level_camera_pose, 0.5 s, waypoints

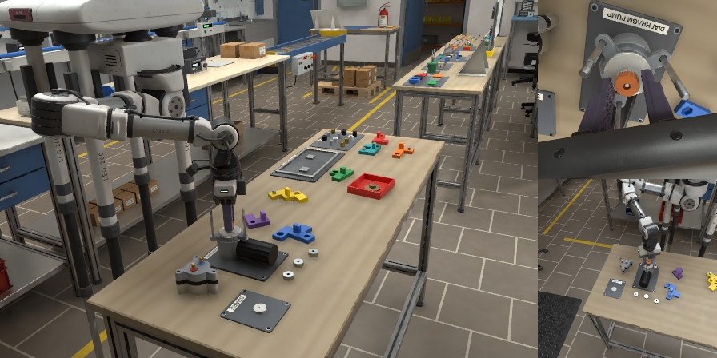R -116 530 1007, -1 100 -1, 1 1 100, 31. Base. Camera 628, -1 39 92, 100 4 0
R471633502499600499501501600031 B500500500

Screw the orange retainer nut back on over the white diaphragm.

R471633502499600499406500534031
